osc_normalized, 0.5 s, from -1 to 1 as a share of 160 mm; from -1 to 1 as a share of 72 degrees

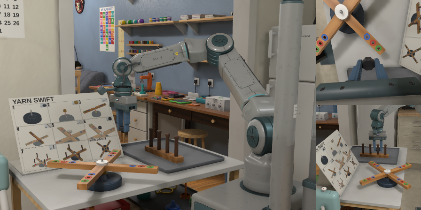R 564 177 1009, 0 -1 -100, 100 -1 0, 30. Camera -580 978 1310, 75 -64 -15, -64 -76 1

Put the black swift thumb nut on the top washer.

[-0.278, 0.583, -0.181, -0.001, -0.002, 0.339, 0.64]
